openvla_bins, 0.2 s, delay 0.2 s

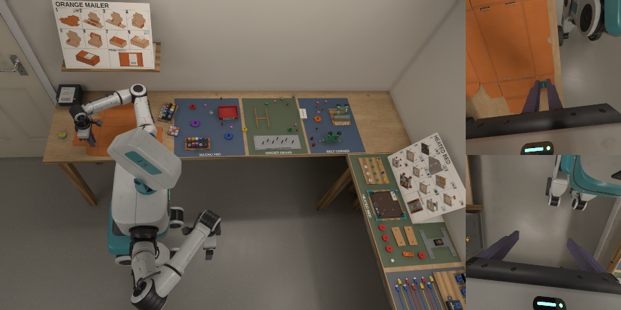R -105 356 1329, -10 50 86, -9 -86 50, 128. L -750 -65 1723, -10 51 86, 9 86 -50, 17. Base. Camera 2394, 10 -51 -86

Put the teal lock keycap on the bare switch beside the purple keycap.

128 128 128 128 128 128 255 128 128 128 128 128 128 0 179 128 128
